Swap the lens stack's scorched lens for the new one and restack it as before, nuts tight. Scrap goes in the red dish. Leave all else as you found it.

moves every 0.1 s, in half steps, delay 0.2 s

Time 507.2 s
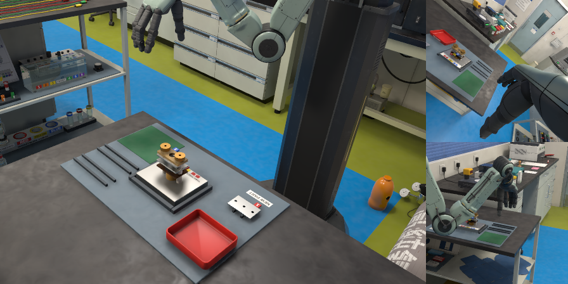C534 R473600526500600500436500423115t519487648i527625649m505626650r484626645e550602544

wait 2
Ri501500500m501500500r500488501
Ri502500500m502500500r500451492
Ri503500500m502500500r502430465
Rm502500500r503442438
Rr503475446
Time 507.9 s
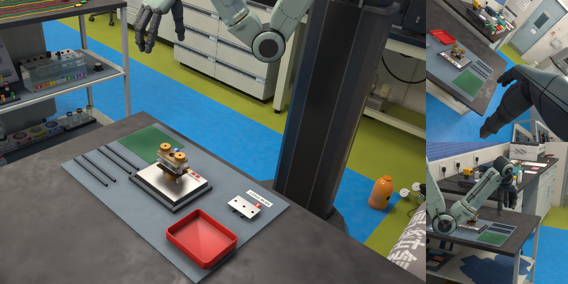C534 R473600526500600500436500423115t519487648i529625649m507626650r483589642e550602544

Rr501496472
Rr500500492
hold
R500494500r500500499
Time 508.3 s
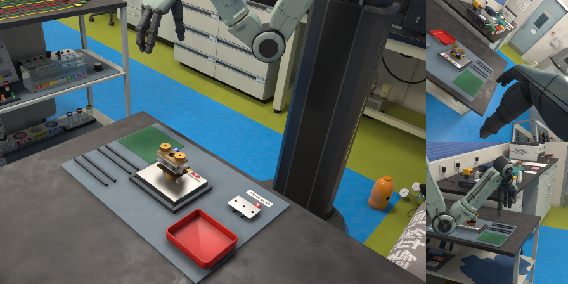C534 R473600526500600500436500423115t519487647i530625649m508626650r487549581e550602544

R500482500e500482500
R500466500e502464499
R500454500e500456500
R502448499e494456502
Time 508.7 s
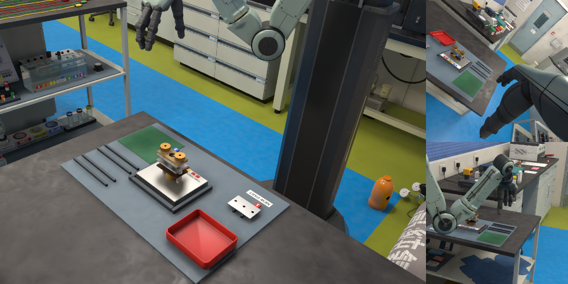C534 R473597526500600500436500423115t519487647i530625649m508626650r487548580e550601544

R500452500e496458501
R500458500e500460500
R500462500e502460499
R500466500e504462499
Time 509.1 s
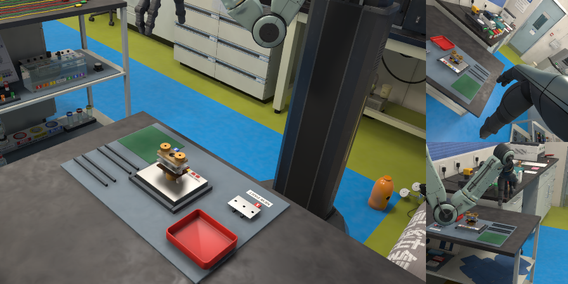C534 R473586526500600500436500423115t519487647i530625649m508626650r487548580e549591544

R500478500e510468499
hold
hold
hold
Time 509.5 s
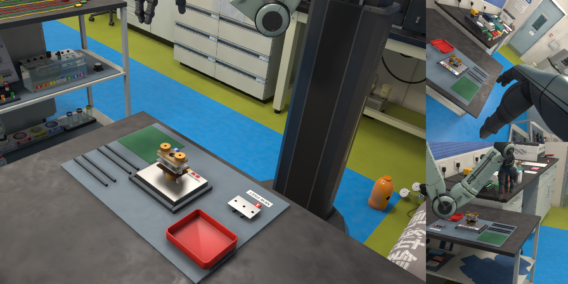C534 R473580526500600500436500423115t519487647i530625649m508626650r487548580e550582544

hold
hold
B503500497
B512500488
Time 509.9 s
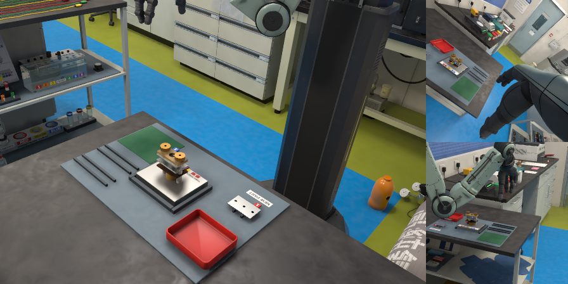C534 R473580526500600500436500423115t519487647i530625649m508626650r487548580e550582544

R499500498 B525499475
B533499467
R493504496 B531499470
B520500480
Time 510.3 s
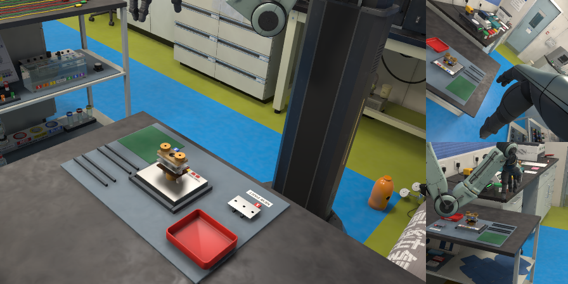C534 R468580528500600500432500427115t519487647i530625649m508626650r487548580e546582542

R505496503
hold
hold
R500500500
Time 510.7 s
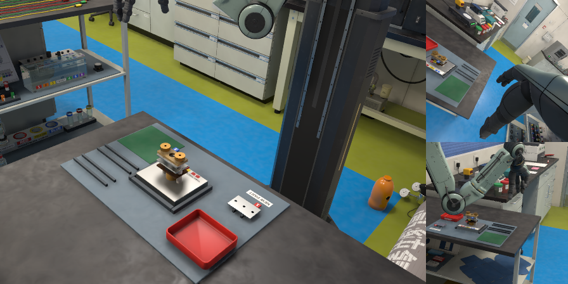C534 R460581527501600500428501430115t519487647i530625649m508626650r487548580e539582538

hold
hold
hold
hold
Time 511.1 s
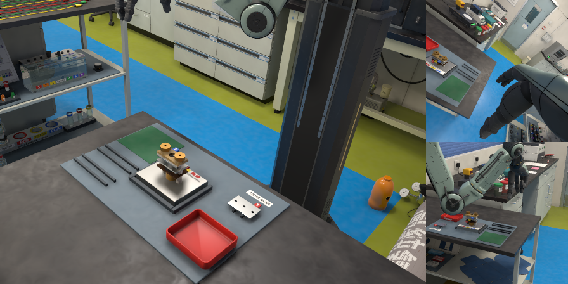C534 R461580528500600500428500430115t519487647i530625649m508626650r487548580e540582539

R505502488t500503501i500494501m500497500
R506508471t500506501i500491501m500493500
R511514449500504500500t500509501i500489500m500491500
R517518429500510500500t500510500i500490500m500490500
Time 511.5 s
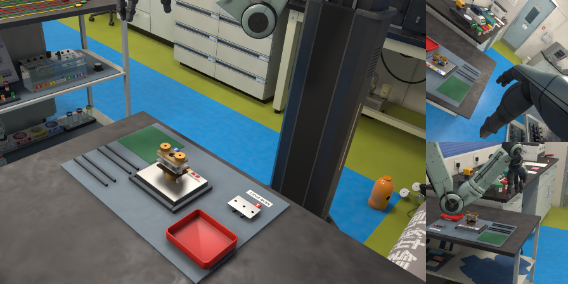C534 R462581526500600500428500430115t520489648i530621650m508624650r487548580e540582538

R526522414500516500500t500510500i500490500m500490500
R528526407500524500500t500510500i500490500m500489500
R525528410500530500500t500511500i500490500m500489500
R522530417499532502500t500511500i500490500m500489500
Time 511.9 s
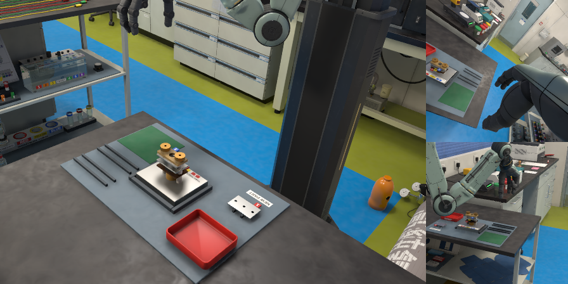C534 R466585510501600500422501438088t520502649i530607650m508611650r487548580e548585532

R520530422499534502500t500511500i500490500m500489500
R521530426498538501500t500510500i500489500m500489500
R519532428498540501500t500510500i500489500m500490500
R518534431500540500500t500509500i500493500m500490500
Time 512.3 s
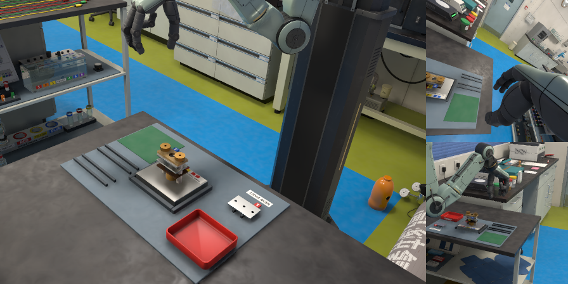C534 R471592492500600501408501460061t520515649i530594650m508596650r487548580e560588527

R519534433500542500500t500509500i500495500m500495500
R518538431498546501500t500504500i500496500m500495500
R519542426498548501500t500503500m500496500
R521546426500548500500m500499500
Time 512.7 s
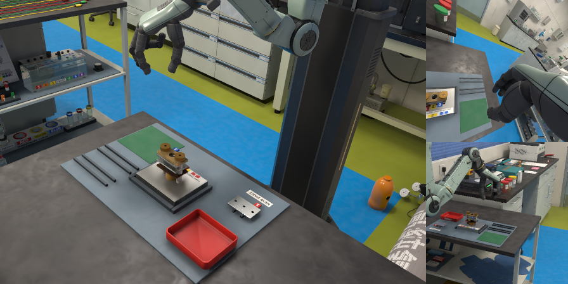C534 R475599476500600500400500492039t520527649i530584650m508586650r487548580e565588524

R519552426500548500500t501514497i500493498m500494498r500500498
R519558426498546501500t500502500i501500500m500499500r501500500
R517560429498540501500r500500501
R516554439500528500500t499495501i500504501r500500501
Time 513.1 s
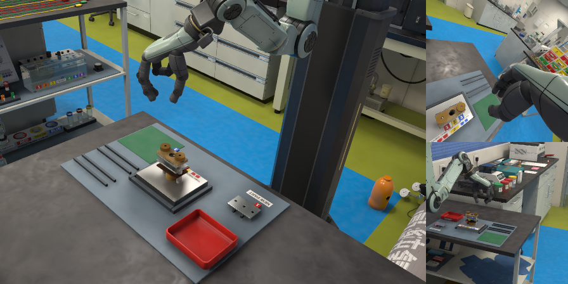C534 R480610460500600500404500529026t520534648i530578649m508580649r487548579e562587516

R513548451499516498500
R509536466498508499500
R505522482
R502510493
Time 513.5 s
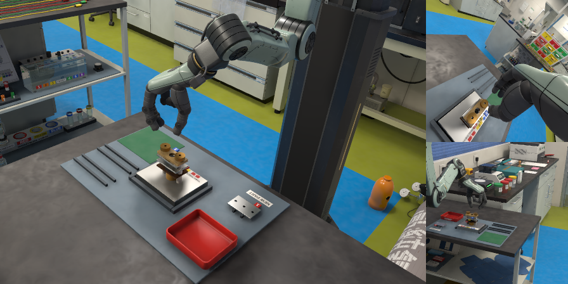C534 R483622447500600501411500546032t519530649i531582650m508582650r487548580e559585507

R499502498
hold
hold
R500488500
R500482500
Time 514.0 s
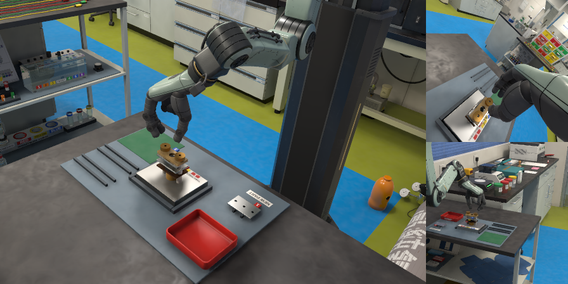C534 R484624445500600500412500547032t519530649i531582650m508582650r487548580e559584506

R496516499
R491554498
R493552498
R498530499
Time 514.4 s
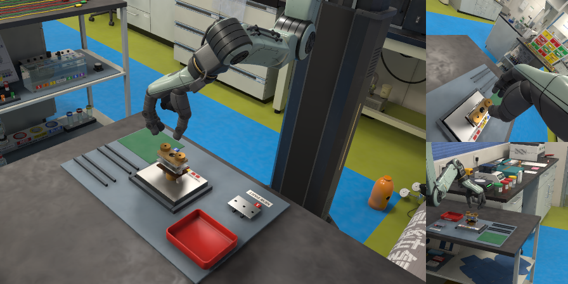C534 R483624445500600500412500547032t519530649i531582650m508582650r487548580e559584505

R500512500
hold
hold
Rt500504500i500496500m500497500
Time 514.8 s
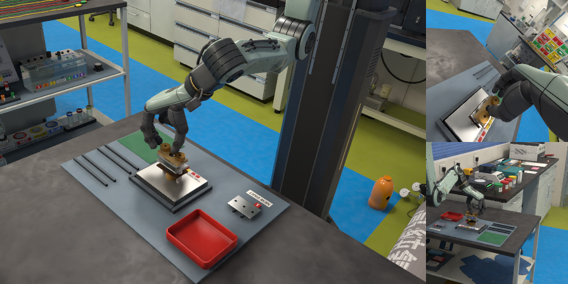C534 R482632445500600500412500547032t519530649i531582650m508582650r487548580e559584506

R501502502t500505500i500494500m500495500
R501502502t500505500i500494500m500495500
R500502500t500504500i500494500m500495500
Rt500504500i500494500m500495500
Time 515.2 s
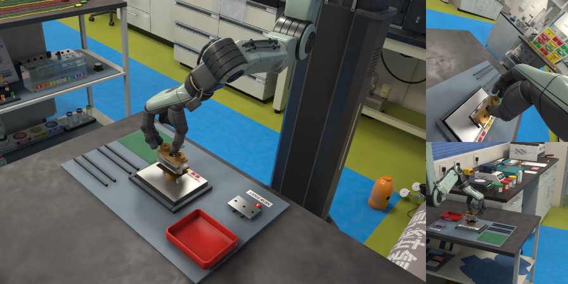C534 R482632445500600500411500547026t519533649i531578650m508579650r487548580e559584506

Rt500504500i500494500m500495500
Rt500499500m500500499
Rt501508498i499496498m500496498r500500499
Rt502517495i499493497m500492496r500500496
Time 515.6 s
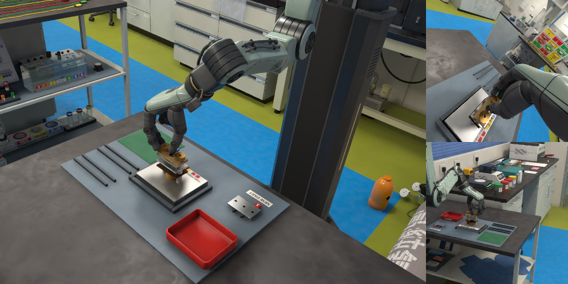C534 R482633445500600500412500547018t519537649i531572650m508575650r487548580e559584506

hold
Ri499493497m500492497r500500496
Rr500500497
Ri498493498r500500497
